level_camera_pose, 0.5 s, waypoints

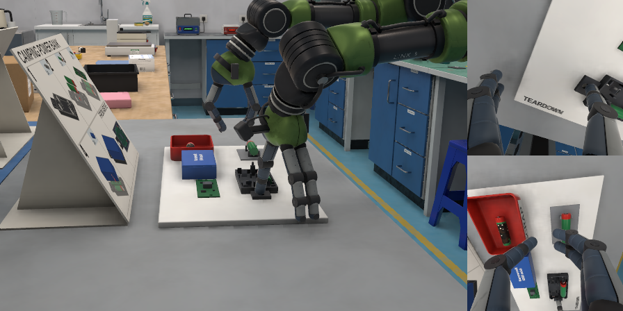R -1 252 1237, -1 100 0, 100 1 9, 25, tips 0 -21 146, 12 20 146, -12 21 147. L 79 299 892, 0 100 -3, -42 3 90, 126, tips 0 75 146, 12 -74 147, -12 -74 147. Base. Camera 1149, 0 25 97, 100 -1 0
R500563559499600500600501509025t500500500i500500500m500500500 L520575473500600497458503590126t500500500i500500500m500500500 B500500500

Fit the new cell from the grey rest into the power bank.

R511567560500600500600500510025 L520577473504600492457509590117t500494502
